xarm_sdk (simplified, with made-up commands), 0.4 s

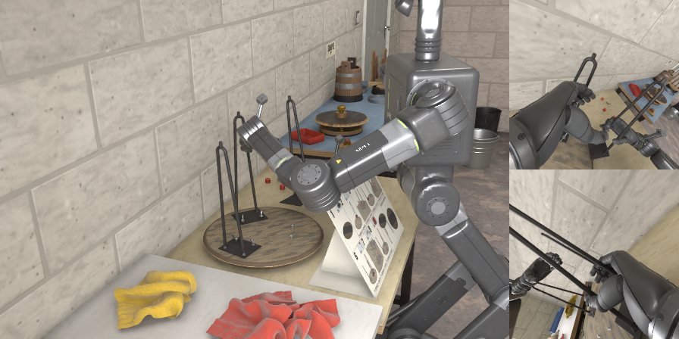R 331 -273 169, 49 85 18, 87 -48 -8, 31, tips 13 17 123, 21 68 123, 4 59 121, -13 64 121, -29 89 109. L 424 -186 301, -56 -66 -50, -79 61 7, 74, tips 15 -2 124, 20 -91 125, 4 -91 125, -13 -92 121, -28 -92 108. Base. Camera 381 1360 818, 5 -93 -37, -100 -4 -4
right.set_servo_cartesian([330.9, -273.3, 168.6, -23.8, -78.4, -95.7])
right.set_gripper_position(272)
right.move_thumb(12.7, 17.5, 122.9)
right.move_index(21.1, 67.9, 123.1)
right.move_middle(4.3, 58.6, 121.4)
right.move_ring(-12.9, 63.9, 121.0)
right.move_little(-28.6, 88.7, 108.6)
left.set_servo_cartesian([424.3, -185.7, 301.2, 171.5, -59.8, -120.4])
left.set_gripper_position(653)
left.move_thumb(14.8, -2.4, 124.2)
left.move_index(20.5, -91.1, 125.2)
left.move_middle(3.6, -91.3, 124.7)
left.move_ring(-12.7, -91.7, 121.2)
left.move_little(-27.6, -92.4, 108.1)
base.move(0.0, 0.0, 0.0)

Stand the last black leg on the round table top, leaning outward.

right.set_servo_cartesian([375.5, -231.1, 169.0, 16.5, -73.6, -127.8])
right.set_gripper_position(140)
right.move_thumb(18.6, 50.6, 113.8)
right.move_index(21.1, 53.5, 119.9)
right.move_middle(4.3, 58.3, 121.3)
right.move_ring(-12.9, 61.7, 121.1)
right.move_little(-27.6, 85.2, 109.5)
left.set_servo_cartesian([425.3, -185.0, 300.6, 171.6, -59.8, -120.5])
left.move_thumb(15.2, -2.7, 124.0)
left.move_index(20.5, -91.1, 124.9)
left.move_middle(3.6, -90.7, 124.7)
left.move_ring(-12.7, -91.4, 121.2)
left.move_little(-27.7, -93.2, 108.1)
base.move(0.1, 0.0, 0.0)
